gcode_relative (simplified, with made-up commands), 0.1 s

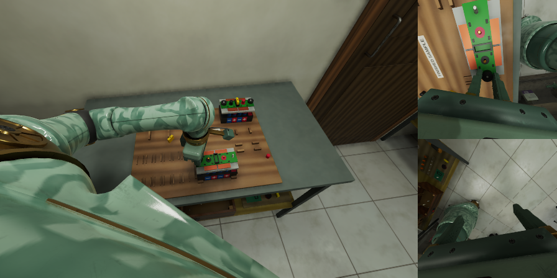R 355 -434 145, 0 0 -100, 0 -100 0, 110. L 335 215 106, 0 0 -100, -95 -32 0, 24. Base. Head 32 55. Camera 118 39 608, 49 31 -82, 54 -84 0

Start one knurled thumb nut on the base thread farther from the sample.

T2 G91 G1 X0.0 Y0.0 Z0.0 A0.0 B0.1 C-11.9 S0.2
